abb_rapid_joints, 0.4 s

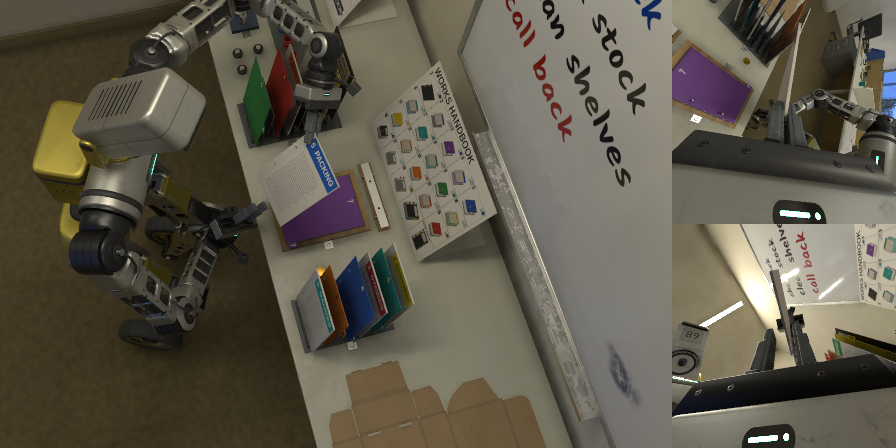R joints 26 13 -101 75 -118 -97 50, 317 28 141, 58 28 76, 60 48 -64, 25. L joints 77 62 -65 104 128 -70 2, 425 144 331, -2 -79 -61, -60 -48 64, 4. Torso joints 397. Base. Camera 501 -643 1916, 1 35 -94, 99 15 6
T_ROB_R: MoveAbsJ [26.1,13.0,-101.3,74.7,-117.9,-96.7,49.8], vmax, fine, tool0;
T_ROB_R: g_MoveTo 24.5;
T_ROB_L: MoveAbsJ [77.3,61.8,-64.9,104.3,127.8,-70.5,1.9], vmax, fine, tool0;
T_ROB_L: g_MoveTo 3.8;
Set_torso [397.3];
Set_base [0.0,0.0,0.0];

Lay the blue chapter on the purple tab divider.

T_ROB_R: MoveAbsJ [30.0,13.5,-98.8,80.5,-115.2,-90.9,47.5], vmax, fine, tool0;
T_ROB_R: g_MoveTo 13.5;
T_ROB_L: MoveAbsJ [77.2,61.8,-64.8,104.3,128.0,-70.4,1.8], vmax, fine, tool0;
T_ROB_L: g_MoveTo 0.1;
Set_base [-0.1,0.0,0.0];
